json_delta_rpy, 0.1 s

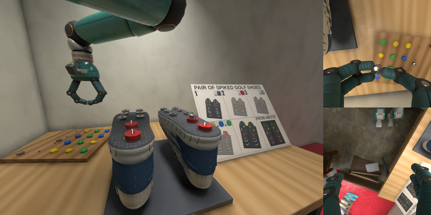R 413 -152 347, 0 0 -100, 1 100 0, 126, tips 0 -75 146, 12 74 147, -12 74 147. L 255 538 190, 0 1 -100, -78 62 0, 10, tips 0 15 129, 12 -13 131, -12 -11 131. Base. Head 46 11. Camera 171 67 256, 68 70 -19, 72 -70 0

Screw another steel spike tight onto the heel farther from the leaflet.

{"left": {"position": {"x": 7.0, "y": -25.3, "z": 9.6}, "rotation": {"roll": 0.0, "pitch": 0.3, "yaw": 10.2}, "grip": 0.00}}
